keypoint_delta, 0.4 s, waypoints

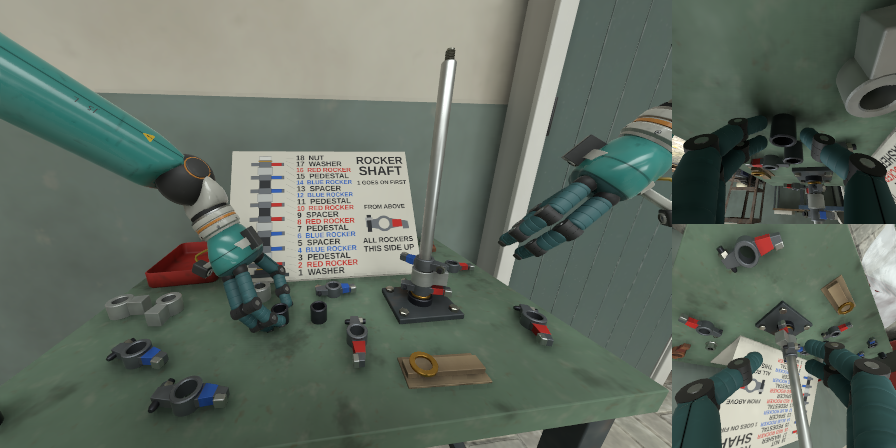R 251 108 292, -54 79 28, -56 -10 -82, 43, tips 0 -31 146, 12 29 146, -12 30 146. L -90 230 300, 52 85 -10, 18 1 98, 33, tips 0 25 145, 12 -25 146, -12 -25 147. Base. Head -6 17. Camera 253, 0 29 96, 100 0 0

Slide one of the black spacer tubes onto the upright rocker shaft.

R500500500502500504497499496t500499500i500500500 L500500500498500486502500514t500493500i500508500m500508500
